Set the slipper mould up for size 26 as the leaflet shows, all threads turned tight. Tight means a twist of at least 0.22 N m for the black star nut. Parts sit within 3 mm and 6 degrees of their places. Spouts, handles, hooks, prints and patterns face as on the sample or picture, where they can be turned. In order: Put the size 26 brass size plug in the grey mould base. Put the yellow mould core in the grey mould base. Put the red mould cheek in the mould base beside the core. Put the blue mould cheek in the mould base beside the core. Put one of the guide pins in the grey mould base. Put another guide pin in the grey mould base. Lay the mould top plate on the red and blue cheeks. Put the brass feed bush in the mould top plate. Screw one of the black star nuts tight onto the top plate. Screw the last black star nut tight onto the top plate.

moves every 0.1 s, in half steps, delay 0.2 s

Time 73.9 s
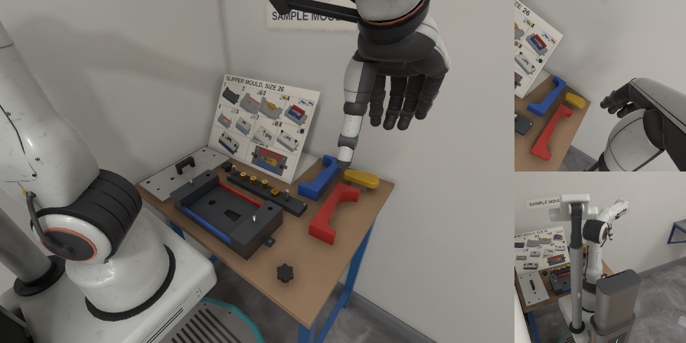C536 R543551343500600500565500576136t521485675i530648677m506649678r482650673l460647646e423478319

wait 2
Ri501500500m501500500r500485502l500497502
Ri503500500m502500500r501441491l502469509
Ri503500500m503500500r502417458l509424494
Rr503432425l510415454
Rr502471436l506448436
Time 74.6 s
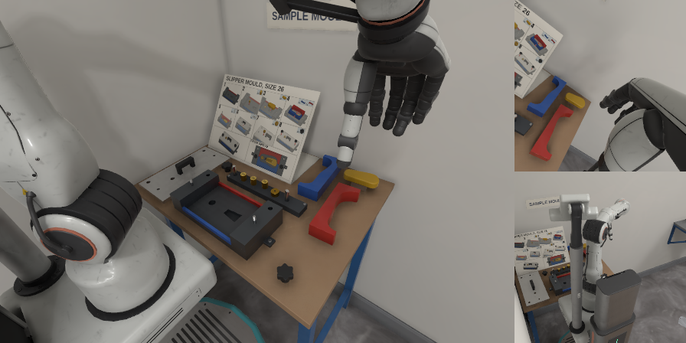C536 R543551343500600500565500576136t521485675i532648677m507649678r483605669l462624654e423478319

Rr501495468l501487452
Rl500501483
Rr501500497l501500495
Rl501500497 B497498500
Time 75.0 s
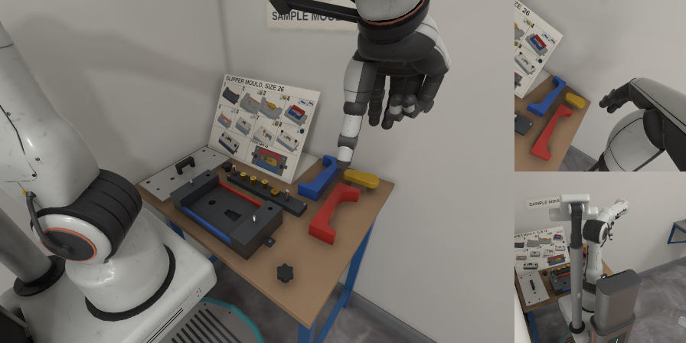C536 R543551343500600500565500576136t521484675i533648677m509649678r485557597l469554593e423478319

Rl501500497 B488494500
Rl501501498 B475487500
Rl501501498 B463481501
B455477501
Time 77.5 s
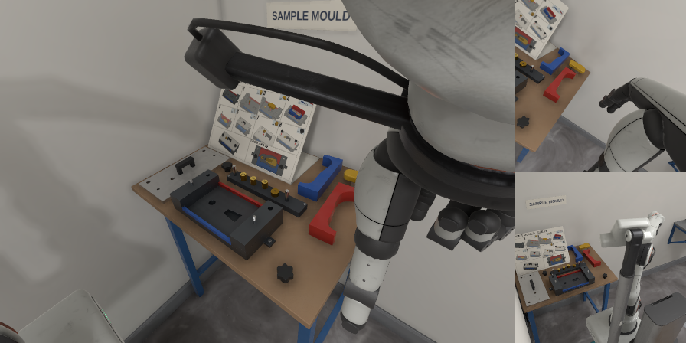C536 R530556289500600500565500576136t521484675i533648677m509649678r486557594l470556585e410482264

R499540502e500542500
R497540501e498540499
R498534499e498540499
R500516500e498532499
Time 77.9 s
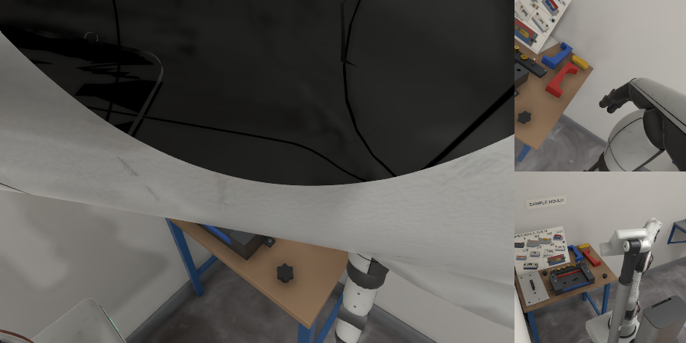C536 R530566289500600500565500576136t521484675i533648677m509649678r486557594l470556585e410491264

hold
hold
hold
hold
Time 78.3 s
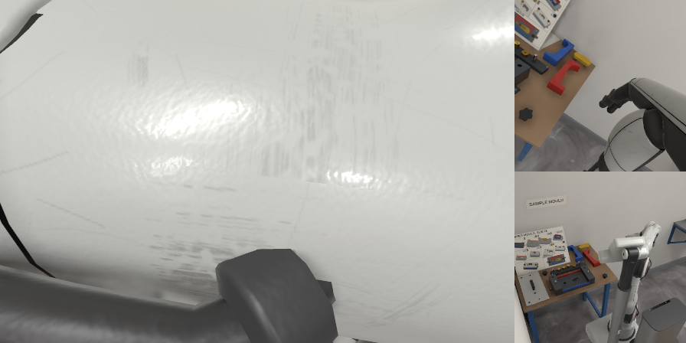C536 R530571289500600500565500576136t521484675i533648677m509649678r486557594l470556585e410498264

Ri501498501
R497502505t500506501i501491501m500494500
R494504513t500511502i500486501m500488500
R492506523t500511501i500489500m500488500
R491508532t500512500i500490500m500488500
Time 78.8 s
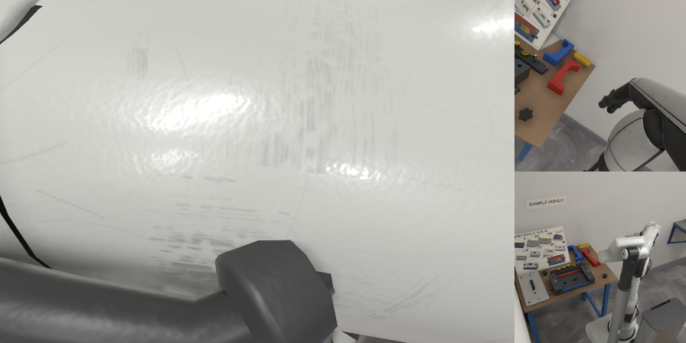C536 R530571290500600500565500576136t521486676i534644678m509648678r486557594l470556585e410497264

R487512542t500510500i500489500m500488500
R484514550t500511500i500489500m500488500
R481518559t500511500i500490500m500488500
R478520567t500510500i500489500m500488500
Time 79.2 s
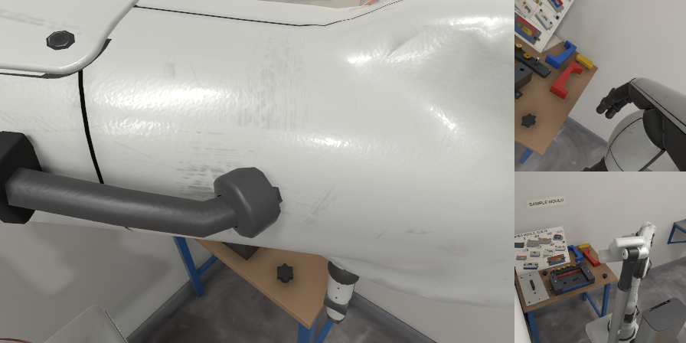C536 R528573297500600500565500576106t521502677i534628678m509631678r486557594l470556585e408498264

R477520571t500510500i500489500m500488500
R475520575t500510500i500489500m500488500
R475522575t500510500i500488500m500488500
R476522577t500510500i500487500m500488500
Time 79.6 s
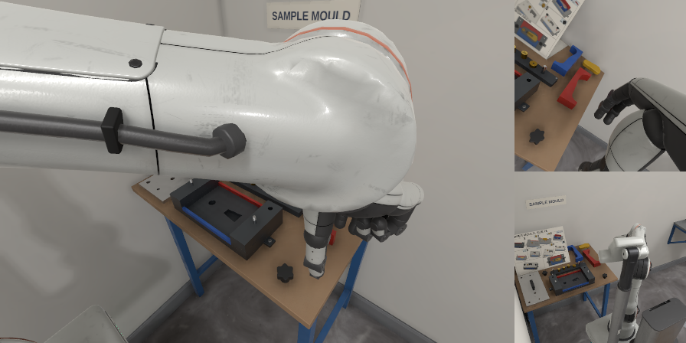C536 R524578311500600499565501576078t521515677i534613678m509615678r486557594l470556585e407498262

R476522577t500510500i500494500m500494500
R474522576501500498500t500510500i500495500m500495500
R475522575t500501499i500496499
R477522576t501510498i499492498m500492498r499500497l500500497
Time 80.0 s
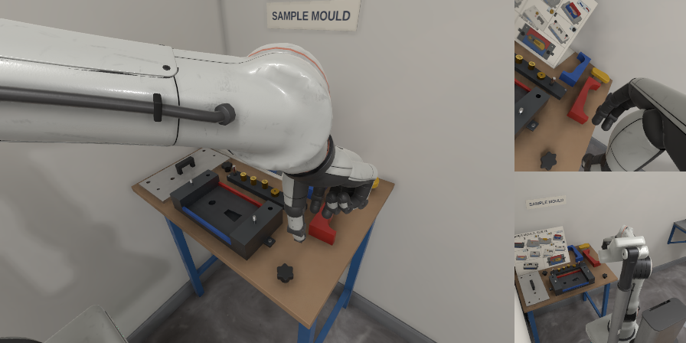C536 R519582326500600499565501576053t521526677i534600678m509601678r486557594l470556585e408498261

R476524577t500504500i500499500m500498500r499500500l500499500
R476522577t500507499i500498500m500498499r500500499l500500499
R477522576t501515497i500494499m500493498r500501497l501501497
R476522577t499499500i500502500m500502500r500500501l500500501
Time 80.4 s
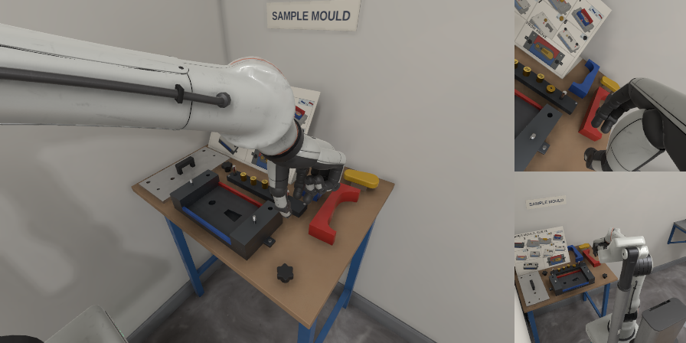C536 R514588345500600499565501576036t522537676i533593677m509594677r486557592l470556583e413497262

R476522577t499495502
R476522577m500505502l500500502
R477522576t500497501
R477522576l501500500
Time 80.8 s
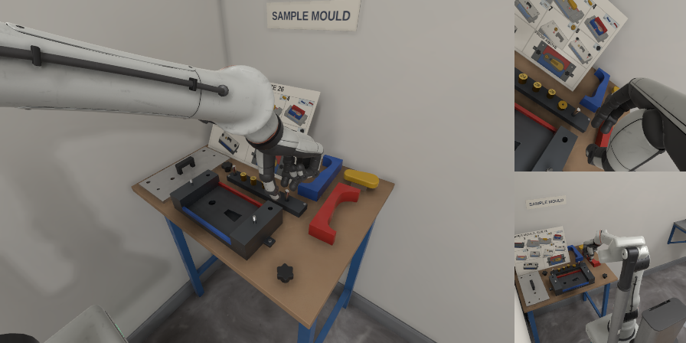C536 R509592360500600499565501576030t522542675i533593677m509594677r486557592l470556583e419497266

R477522576
R477522576
R477522571
R481520566
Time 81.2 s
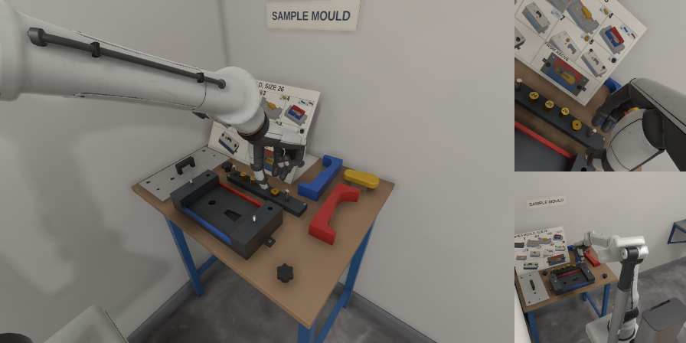C536 R503598379500600499565501576038t521537677i533596678m509596678r486557594l470556585e425498275

R484522554
R487526542
R492528526
R497526512
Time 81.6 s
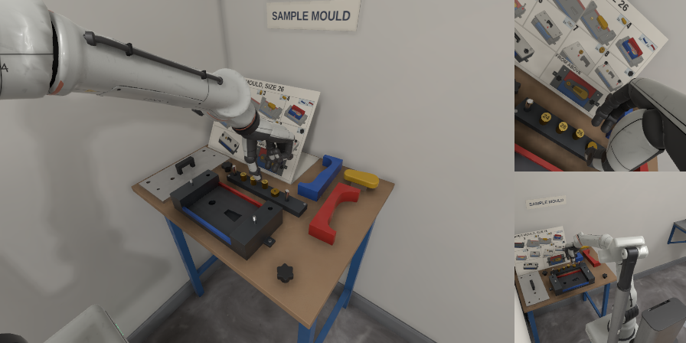C536 R499602393500600499565501576038t521537677i533596678m509596678r486557594l470555585e429501285

R498522503
R498514499
hold
hold
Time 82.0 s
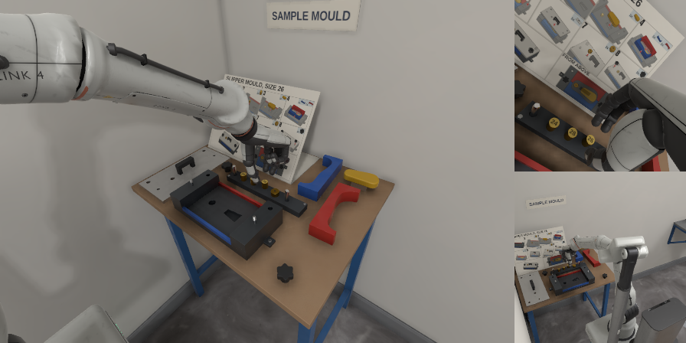C536 R498609398500600499565501576038t521537677i533596678m509596678r486557594l470555585e431502289

R501498498
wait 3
R499496497
R501496496
R501496496
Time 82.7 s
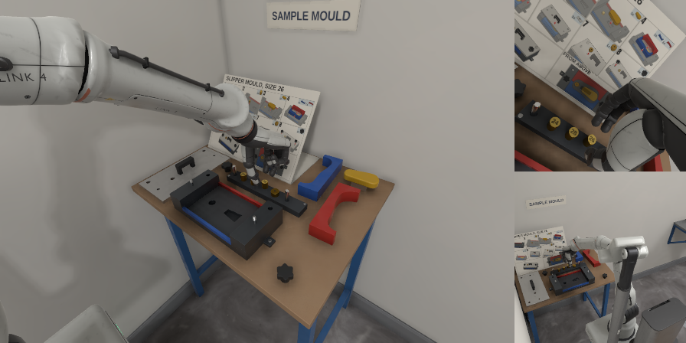C536 R498610398500600500565500576038t521537677i533596678m509596678r486557594l470555585e431502289

hold
hold
hold
R502512501t500506500i500496500m500495500
R503524502
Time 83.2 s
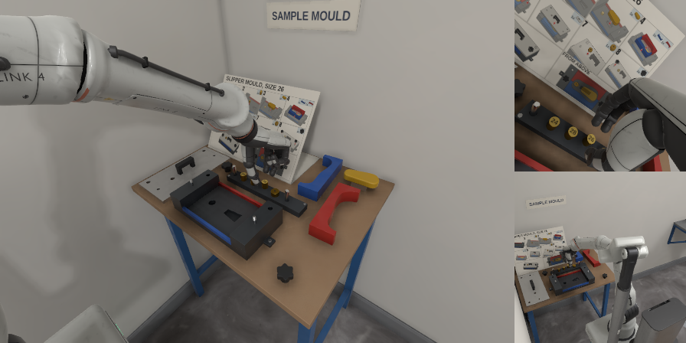C536 R498610398500600500565500576038t521537677i533596678m509596678r486557594l470555585e431502289

R503530499499500502500t500506500i500496500m500495500
R501524498t500505500i500496500m500495500
R501516498t500504500i500496500m500495500
R499510497t500505500i500496500m500495500
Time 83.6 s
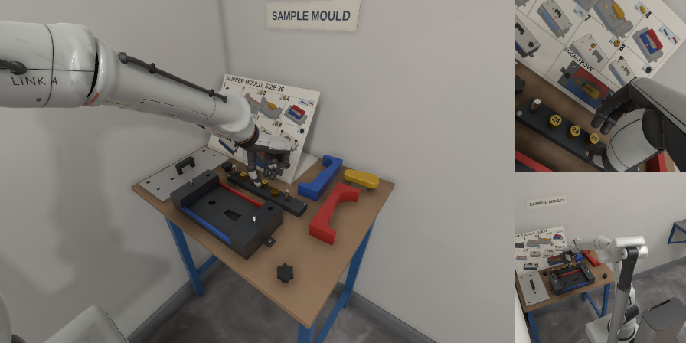C536 R498613399500600499565500576029t521542677i533593678m509592678r486557594l470555585e433503291

Rt500505500i500496500m500495500
Rt500505500i500496500m500495500
Rt500505500i500496500m500495500
Rt500500499i500496500m500499499
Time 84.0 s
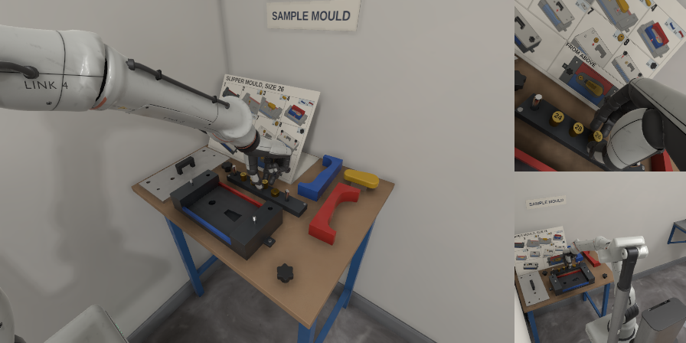C536 R498617398500600499565501576016t522548677i533587678m509585678r486557594l470555585e433504292

Ri500496500
Rt500506499i500499500m500497499
Rt501511498i500499499m500495499r500501497l500501497
Rt501513497i499499499m500495499r500500496l501500496
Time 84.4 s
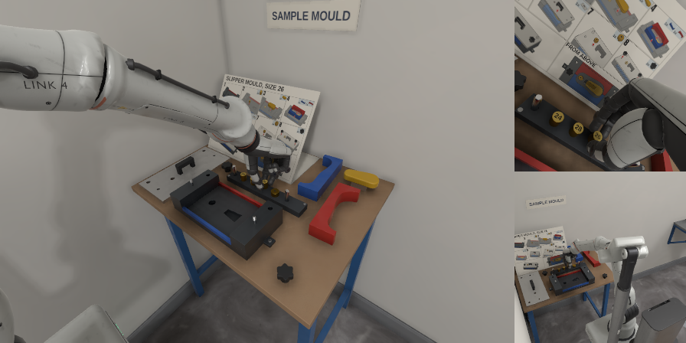C536 R498617398500600499565501576013t522548677i534583678m509583678r486557594l470555585e433504292

R501488498t500511497i499496499m500494498r500500496l501501496
R498476496t500509497i499495498r500500496l501501496
R487464494t500510497i499494498r500500496
R473458490r500501496l500501497
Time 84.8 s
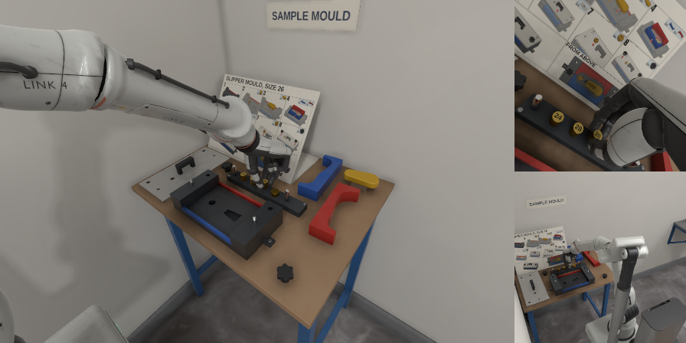C536 R498616398500600499565501576010t522552677i534585678m509583679r486557590l470556581e433503292

R448460480500498500500t500512496m500493497r500501496l500501497
R423472468500494500500t500513496i499494498r500501496l500501497
R403486463500494500500r500501496l500501497
R393496459497494501500l500501497
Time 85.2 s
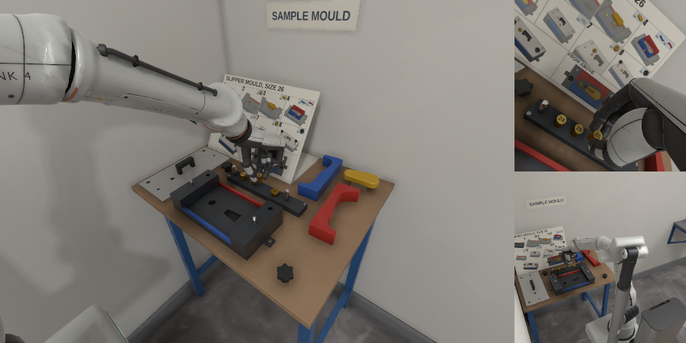C536 R492609396500600499564501576010t522552677i534584678m509582678r486558585l470558577e429501286

R395500460497494501500r499502498
R402504464499494502500
R425518472
R451534480498496503500r500502499
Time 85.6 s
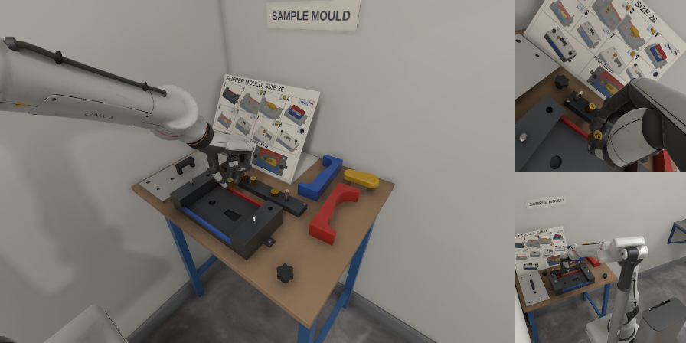C536 R470607388501600499561500579010t522552677i534584678m509582678r486559581l469559573e420498272

R474536488
R491526496
R498512499
hold
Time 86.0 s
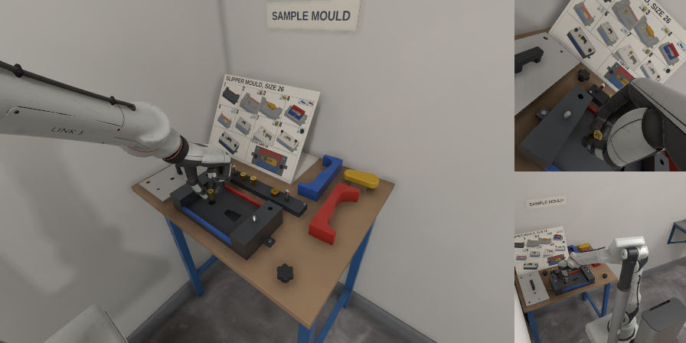C536 R458613384501600499559500581010t522552677i534584678m509582678r486561580l469559573e418497268

hold
R501504498501500498500
R501510498503500495500
R499514497503500495500
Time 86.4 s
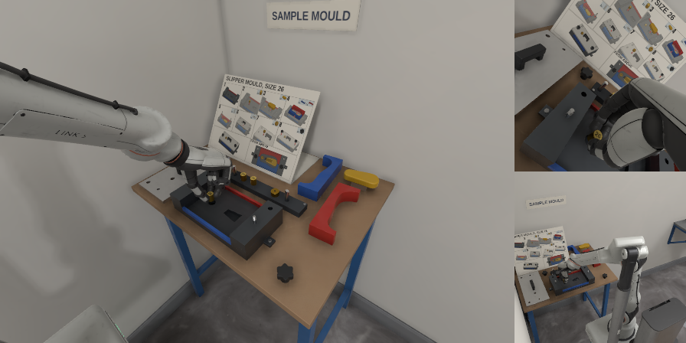C536 R458614384500600499559501581010t522552677i534584678m509582678r486561580l469559573e418497269

R498512496502500497500
R499512497
R501510498
hold
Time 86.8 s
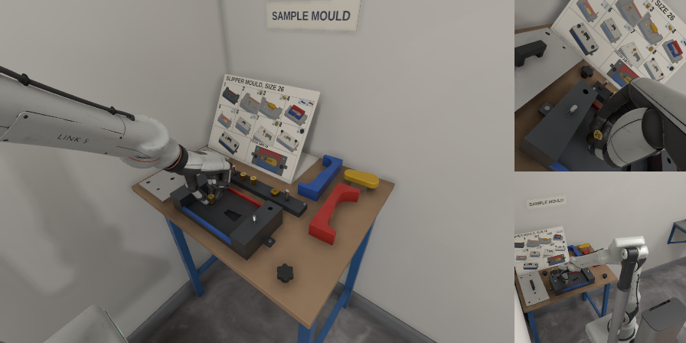C536 R458617384503600500559498581010t522552677i534584678m509582678r486561580l469559573e418497270

hold
Rt501511497i499495498
Rt501509498i499496499m499494498
Rt500507498m500495498
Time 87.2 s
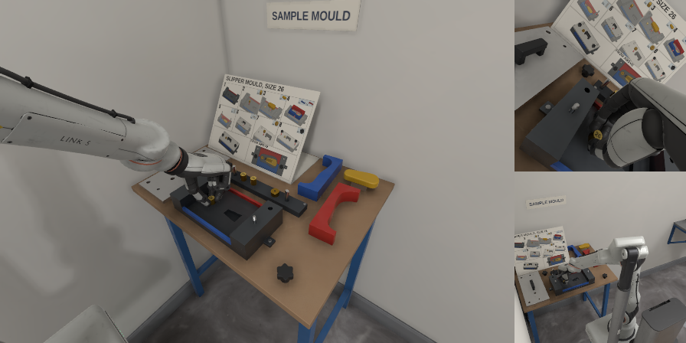C536 R458618384503600501559498581010t522552677i534584678m509582678r486561580l469559573e418497271

Rt500506498i499497499
Rt500505499m500496498
Rt500505499r500499501l501499501
Rt500503499i499498499m500497498
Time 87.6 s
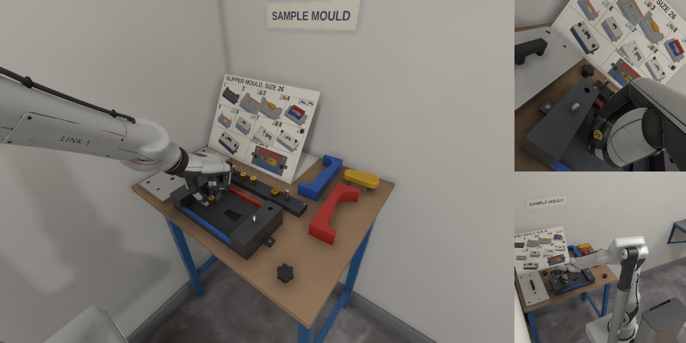C536 R458618384503600501559498581010t522552677i534584678m509582679r486561580l469559573e418497271

R501502498t500501500i500499500m500499500l500500501
Rt500499500i500501500m500501500r500501499l500501499
Rt500499500i500501500m500501500l500501499
Rt500498500i500502500m500502500
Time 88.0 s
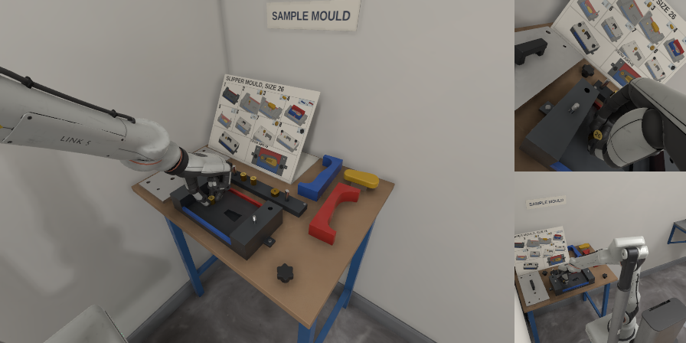C536 R458618384503600501559498581011t522551677i534585678m509583678r486560581l469558573e418497271

R501500498t500497500i500502500m500502500
Rt500492500i500505500m500507500r500499502l500499502
R499498497t500485500i500511500m500511499r500498506l500500504
R499494497t499478500i500515500m500514499r500498505l500499505
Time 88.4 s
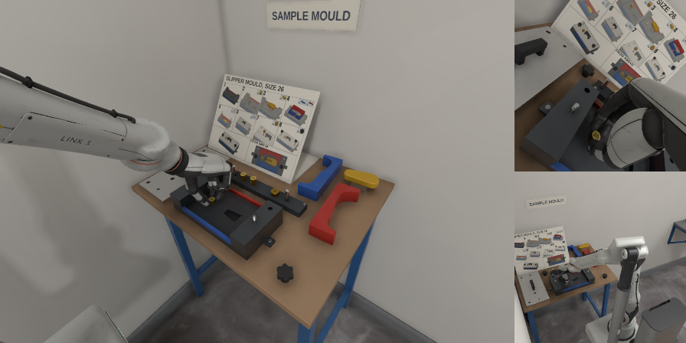C536 R458618384503600500559498581015t522550676i534588678m509586679r486561580l469559573e418497271

R500484500t499474499i500516500m500515499r500496506l501497508
R503470499t500487500i500509500r500497505l502497505
R512454500t500498500i500503500r500498504l501498504
R528444504498498499500t500504501r500500503l501500503
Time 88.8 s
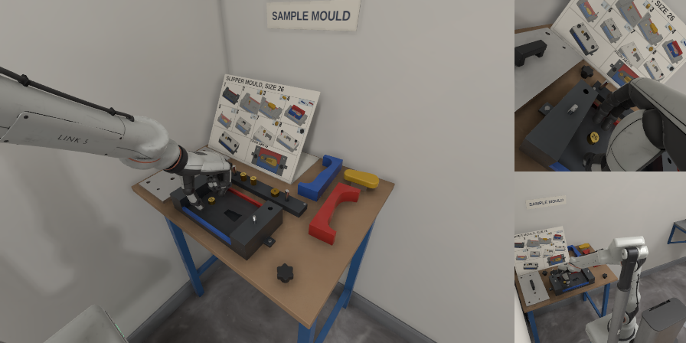C536 R458617384503600501559498581053t521528676i534603678m509601678r486558586l469557579e418497270

R559450508
R591462511497496498500t500502500r500501502
R611480513498494496500r500501502l500500501
R619492516498494496500
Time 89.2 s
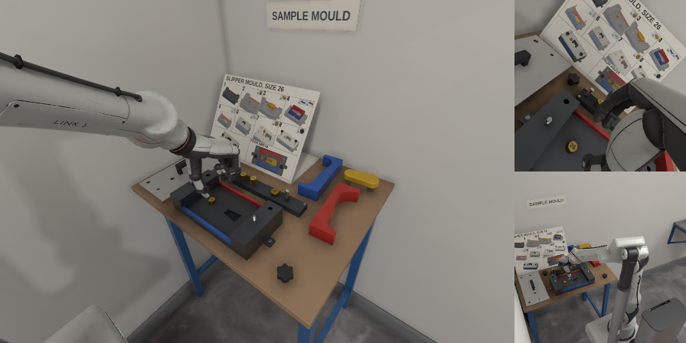C536 R468606385504600500558498582059t521526677i534606678m509606678r486556591l470556584e417497267

R626498516498494496500
R624498514497494493500
R624498514497496493500
R624498514499496494500
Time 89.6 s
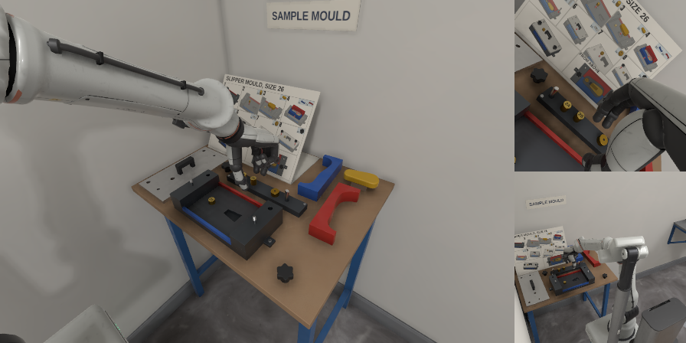C536 R494604389505600497553500585058t522527677i534606678m509606678r486557593l470556585e425499278

R624500514499494494500
R624500514497494493500
R624498514497494493500
R623498513500494493500
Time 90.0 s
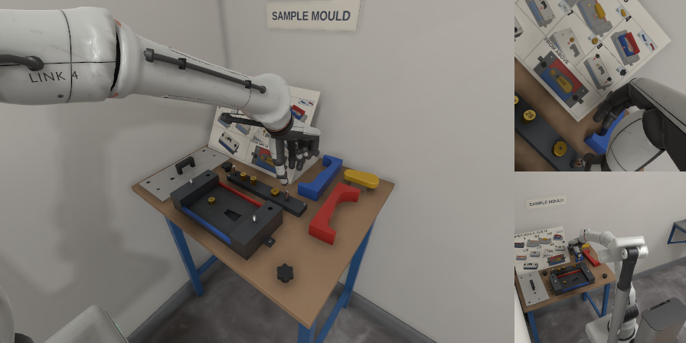C536 R521604392508600495550501587058t522527677i534606678m509606678r486557593l470556585e438504290

R622498515500496493500
R622500515499496494500
R616500516499496494500
R610500515500494493500
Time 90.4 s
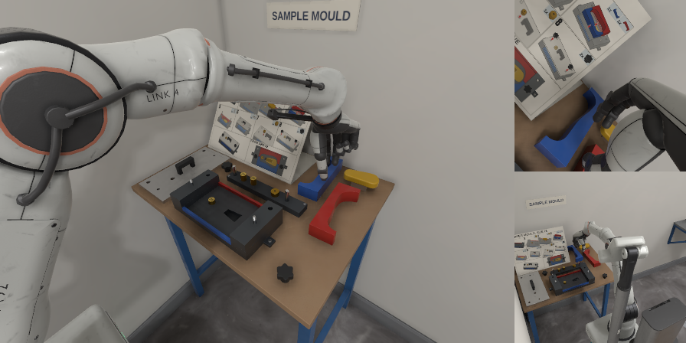C536 R548604396511599493546501589058t522527677i534606678m509606678r486557593l470556585e454514299

R589506510500496493500
R569516507499498494500
R537522505
R513522502
